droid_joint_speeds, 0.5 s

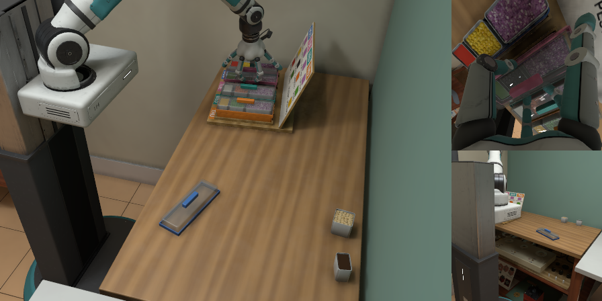R joints -49 48 85 7 41 126, 465 503 91, 2 14 -99, 16 -98 -14, 64, tips 0 -40 146, 103 -34 137, 24 33 146, -23 32 146, -103 -33 137. Torso joints 770. Base. Camera 810 -951 954, -22 74 -64, 95 30 2

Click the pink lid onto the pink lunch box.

[-0.04, 0.08, -0.12, -0.12, 0.10, 0.14, 0.69, 0.000, 0.000, 0.000, 0.000, 0.000, 0.000, 0.002, -0.002, 0.000, 0.000, 0.000, 0.000, 0.000, 0.000, 0.000, 0.000, 0.000, 0.000, 0.000]
